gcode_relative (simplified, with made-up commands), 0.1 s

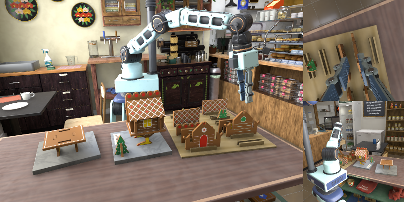R 533 493 182, -1 19 -98, 99 14 2, 22. Base. Camera 1284 114 427, -95 0 -31, 1 100 -4

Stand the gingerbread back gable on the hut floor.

G91 G1 X0.2 Y2.7 Z-4.7
